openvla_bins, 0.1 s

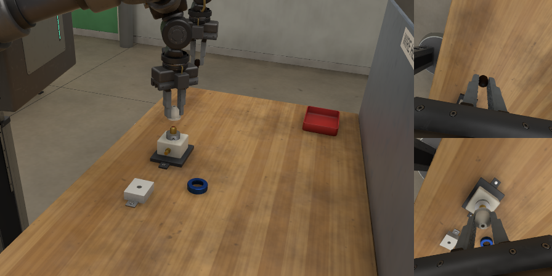R -86 -70 1066, -6 88 47, 84 -21 50, 27. L -29 -239 1256, -6 88 47, 99 10 -6, 17. Base. Camera 575, 6 -88 -47

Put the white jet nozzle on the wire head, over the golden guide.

127 134 131 128 128 128 48 128 128 128 128 128 128 25 128 128 128
